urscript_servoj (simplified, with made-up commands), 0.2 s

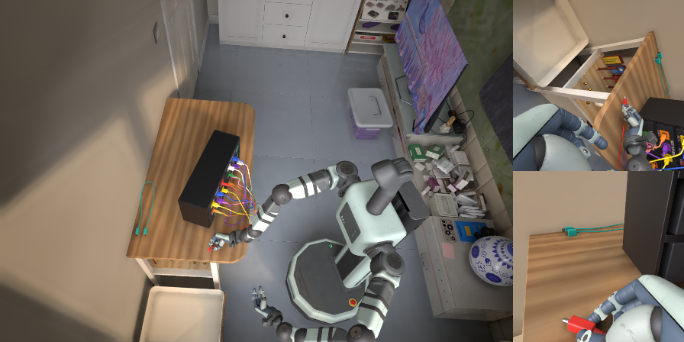R joints 88 0 25 58 30 32 65, 701 -157 10, 66 36 -66, 48 -88 0, 1, tips 14 31 103, 13 50 105, 6 38 53, -8 36 47. L joints 100 49 40 87 -22 -34 54, 557 137 186, -1 -98 18, -49 16 85, 15, tips 12 -20 105, 13 -59 106, 6 -37 62, -8 -34 55. Torso joints 713. Base. Camera 733 476 1658, -18 -52 -83, -97 25 5
right: servoj([1.5282, -0.0019, 0.4294, 1.0171, 0.5282, 0.5632, 1.1328])
right: rq_move(253)
right: set_thumb([0.014, 0.031, 0.103])
right: set_index([0.013, 0.050, 0.105])
right: set_middle([0.006, 0.038, 0.053])
right: set_ring([-0.008, 0.036, 0.047])
left: servoj([1.7515, 0.8528, 0.6950, 1.5140, -0.3776, -0.5972, 0.9433])
left: rq_move(207)
left: set_thumb([0.012, -0.020, 0.105])
left: set_index([0.013, -0.059, 0.106])
left: set_middle([0.006, -0.037, 0.062])
left: set_ring([-0.008, -0.034, 0.055])
set_torso([0.713])
set_base([0.000, 0.000, 0.0000])

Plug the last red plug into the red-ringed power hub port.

right: servoj([1.5749, 0.0092, 0.4399, 1.0714, 0.5456, 0.5681, 1.1404])
right: rq_move(255)
right: set_thumb([0.014, 0.040, 0.100])
right: set_index([0.015, 0.040, 0.101])
right: set_ring([-0.008, 0.036, 0.048])
left: servoj([1.7536, 0.8541, 0.6939, 1.5171, -0.3770, -0.5960, 0.9422])
left: rq_move(206)
left: set_middle([0.006, -0.037, 0.063])
left: set_ring([-0.008, -0.034, 0.056])
set_base([0.000, 0.000, 0.0001])
